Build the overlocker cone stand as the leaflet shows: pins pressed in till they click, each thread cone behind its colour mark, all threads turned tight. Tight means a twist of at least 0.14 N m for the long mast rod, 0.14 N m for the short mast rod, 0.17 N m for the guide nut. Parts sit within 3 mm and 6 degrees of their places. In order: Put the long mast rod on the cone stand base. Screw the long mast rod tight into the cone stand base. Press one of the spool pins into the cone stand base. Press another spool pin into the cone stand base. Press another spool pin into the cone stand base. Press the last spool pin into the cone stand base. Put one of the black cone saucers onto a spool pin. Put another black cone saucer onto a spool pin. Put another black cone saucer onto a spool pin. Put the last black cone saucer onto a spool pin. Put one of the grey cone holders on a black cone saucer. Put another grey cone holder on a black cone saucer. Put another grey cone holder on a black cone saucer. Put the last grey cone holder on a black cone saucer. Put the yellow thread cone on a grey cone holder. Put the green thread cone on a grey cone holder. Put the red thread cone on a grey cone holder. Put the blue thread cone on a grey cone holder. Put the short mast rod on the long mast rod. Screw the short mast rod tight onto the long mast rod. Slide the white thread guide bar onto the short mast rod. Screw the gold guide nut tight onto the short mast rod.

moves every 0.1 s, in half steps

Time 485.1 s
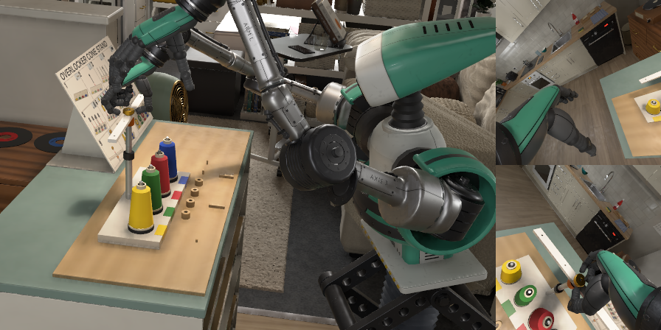C525 R442630584499600499405499470020t516522606i517571608m507544574r490540566l479539560e522621641 L468583499499600501599501515096t515512623i521394624m504394625r487393622l472396602e536601474

R500500500
Ri501495500
Rt500502500i500495500
Ri501495500
R500500500500502500500t500502500i500495500
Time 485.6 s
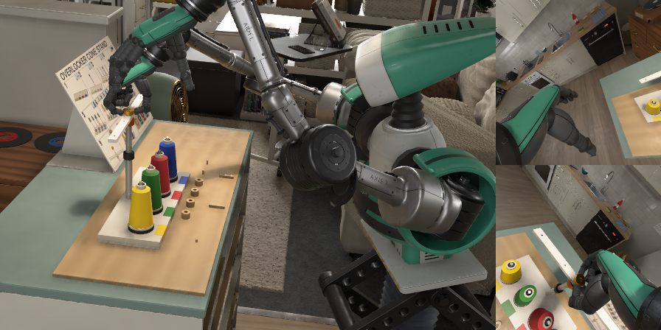C525 R442630584499600499405499470011t517527606i518563608m507543574r490540566l479539560e522621641 L468583499499600501599501515096t515512623i521394624m504394625r487393622l472396602e536601474

Rt500500499i500498499
R503498500500502500500t500506497i501494496m500500498r500500498l500500498
R503498500500504500500t501511495i502489494m500500497r500500497
R502498501500506500500t501513495i502488493m500500497l500500497
R500498500500508500500t502513495i503486494m500500497r500500497e502490501
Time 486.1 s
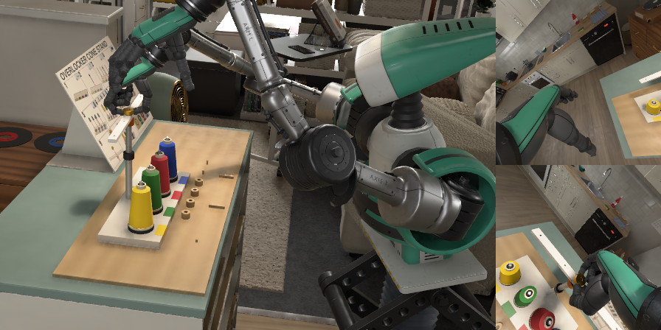C525 R442630584499600499403499474008t517530606i518562607m507544571r490540564l479539557e522621641 L467583499499600501599501515096t515512623i521394624m504394625r487393622l472396602e536601474

R500498500500510500500m500500497r500500497l501500498
R502498501500512500500m500500497r500500497l501501498
R501498498500512500500i501486493m500500497r500500497l501501498
R501500498500512500500m500500497r500500497l500500498
R501500498500512500500m500500497l500500498
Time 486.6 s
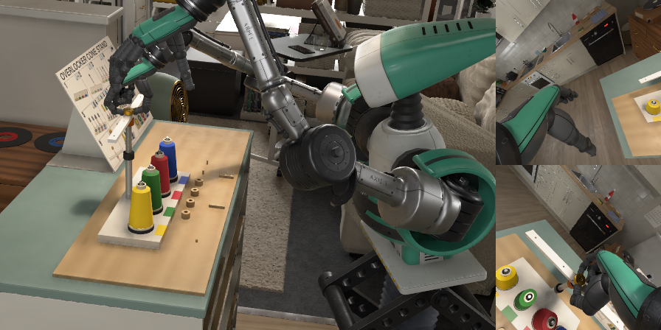C525 R442630584499600499401499484007t516530606i519562608m507544566r491540559l479540554e522620641 L468583499499600501599501515096t515512623i521394624m504394625r487393622l472396602e536601474

R500500500501512498500m500500497r500501498l500500498
R500500500501514498500
R500500500500512500500t504512494m500501498r499501498l500501498
R500500500502508501500
R500500500500506500500
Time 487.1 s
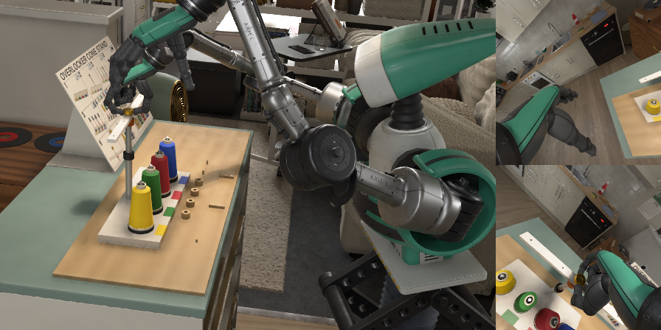C525 R443630584499600500400499492008t515530606i519562608m507545563r490541557l479541551e522619640 L468583499499600501599501515096t515512623i521394624m504394625r487393622l472396602e536601474

R500500500500506500500t505512494r500502499l500501499
hold
R500500500500504500500
R500500500500506500500
R500500500500506500500
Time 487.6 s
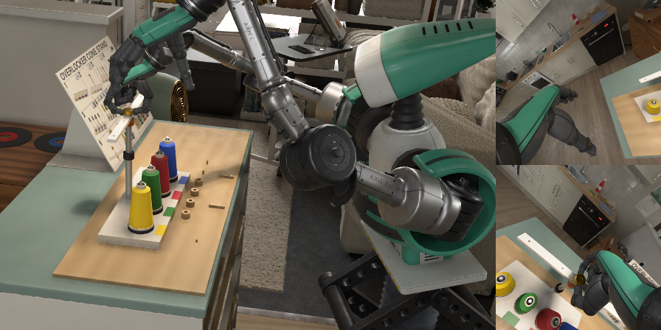C525 R443630584499600499400499496008t515530606i519562608m507545563r490542556l478542551e522619640 L468583499499600501599501515096t515512623i521394624m504394625r487393622l472396602e536601474

R500500500501506498500
R500500500501506498500t507513494
R500500500500506500500
R500500500500500500500
hold
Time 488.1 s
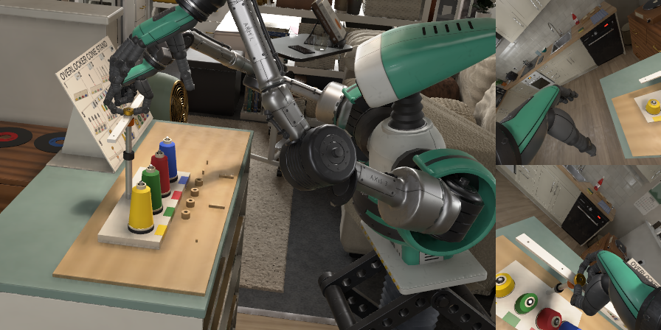C525 R443630584499600499400499497008t515530607i519562608m507545563r490542556l478542551e522619640 L468583499499600501599501515096t515512623i521394624m504394625r487393622l472396602e536601474

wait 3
Rt506510496i501489495
Rt502503499i500496499
Rt500499500i500501500
Rt500499500
Rt500498500i500501499
Rt501497500i500502500
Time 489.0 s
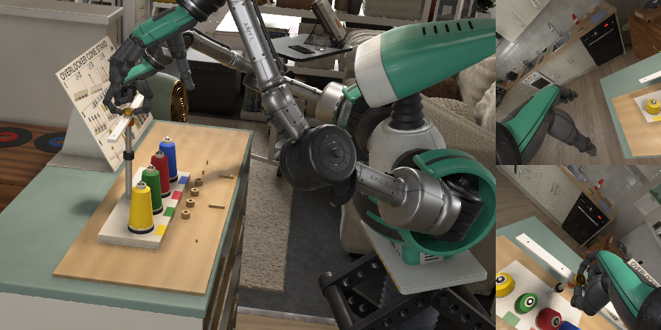C525 R443630584499600499400499498011t514529607i519564608m507545563r490542556l478542551e522619640 L468583499499600501599501515096t515512623i521394624m504394625r487393622l472396602e536601474

Rt500494501i499506500m500500502r500499502l500499501
Rt501492500i498508500m500499506r500497503
Rt502495499i498505499r500498506l501498505
Rt502499499m500500506l500499504
Rm500500506r500500503l501499506
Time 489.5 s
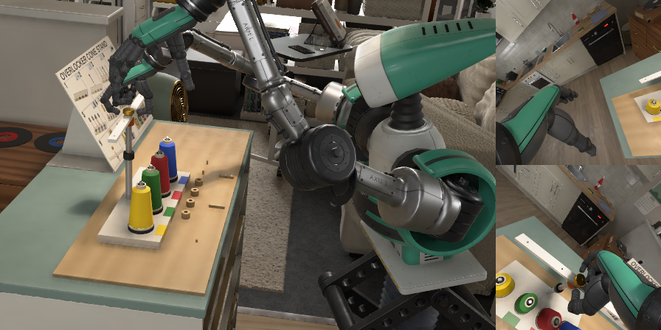C525 R442630584500600499400500498022t516521606i517572608m507544569r490540561l479540555e521619640 L467583499499600501599501515096t515512623i521394624m504394625r487393622l472396602e536601474

Rr500500502
Rr500500502l501499503
Rr500500502l500500502
Rr500500502l500500501
R503494500r500500502l500500501
R503468500
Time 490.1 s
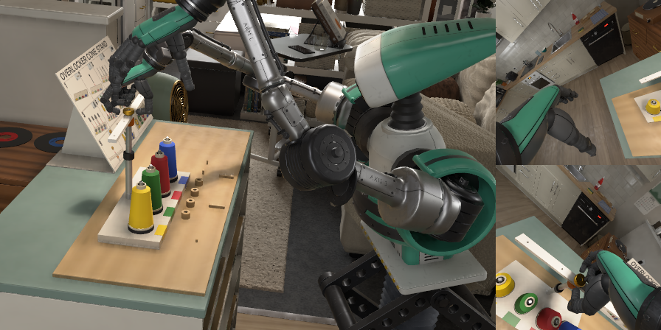C525 R443630584500600499400500498020t517522606i517572607m507544574r490540565l479539559e521619640 L467583499499600501599501515096t515512623i521394624m504394625r487393622l472396602e536601474

R510444500
R540442503
R576458510
R596476516
R599486518e537500553
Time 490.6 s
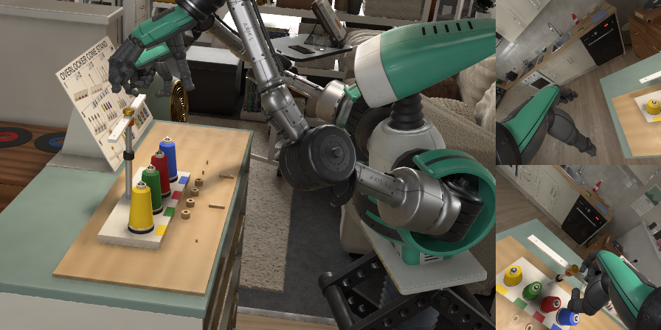C525 R456619585499600499400499498020t517522606i517572607m507544574r490540566l479539560e525616644 L467583499499600501599501515096t515512623i521394624m504394625r487393622l472396602e536601474

R587492514
R568494509
R539496505
hold
hold
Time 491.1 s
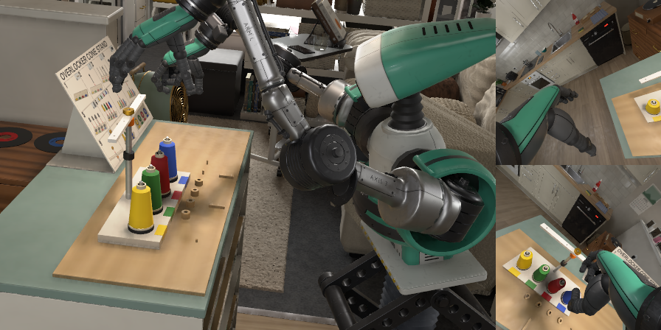C525 R470618587499600499400499498020t517522606i517572607m507544574r490540566l479539560e530616651 L468583499499600501599501515096t515512623i521394624m504394625r487393622l472396602e536601474

hold
hold
hold
hold
hold
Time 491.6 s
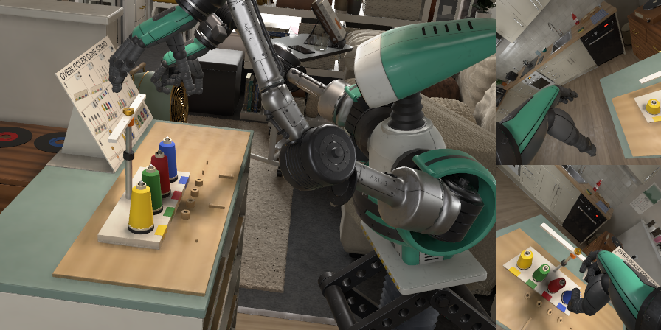C525 R470618587499600499400499498020t517522606i517572607m507544574r490540566l479539560e530616651 L468583499499600501599501515096t515512623i521394624m504394625r487393622l472396602e536601474

hold
hold
hold
hold
hold
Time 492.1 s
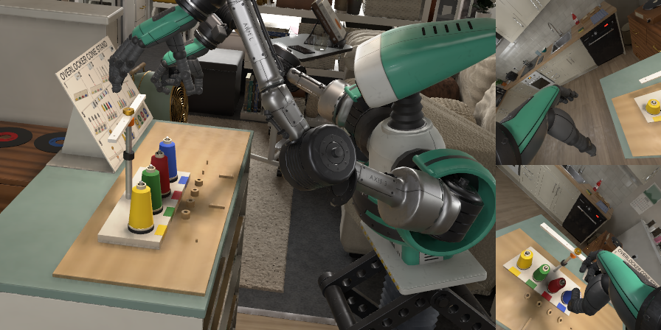C525 R470618587500600499400500498020t517522606i517572607m507544574r490540566l479539560e530616651 L467583499499600501599501515096t515512623i521394624m504394625r487393622l472396602e536601474

done
